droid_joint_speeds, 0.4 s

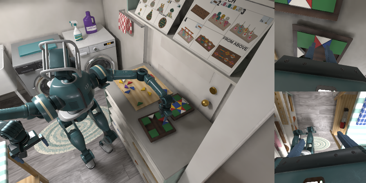R joints 10 120 16 113 -52 100 -152, 307 -370 313, 0 0 -100, 0 -100 0, 110. L joints 86 54 -88 69 -92 87 85, 546 407 59, 1 0 -100, 94 -34 0, 33. Torso joints 369. Base. Camera 912 -261 1099, -49 50 -72, 71 70 0

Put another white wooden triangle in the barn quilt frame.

[0.00, 0.00, 0.00, 0.00, 0.00, 0.00, 0.00, 0.00, -0.04, 0.68, 0.04, 0.55, 0.02, 0.01, -0.10, 0.70, 0.000, 0.000, 0.000, 0.000]
